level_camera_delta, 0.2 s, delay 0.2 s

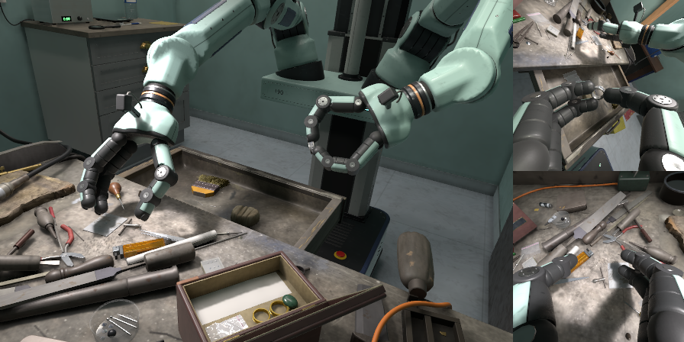R -201 321 499, -19 68 -71, -92 14 38, 73, tips 0 -48 177, 15 47 178, -15 47 178. L 116 253 609, -86 51 0, -39 -66 63, 10, tips 0 19 159, 15 -15 160, -15 -12 160. Camera 453, 3 45 89, 100 -6 0

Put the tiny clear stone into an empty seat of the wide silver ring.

R499502498500500500501t500500500i500499500m500499500 L513493495525491520490t500495498i500507496m500504498
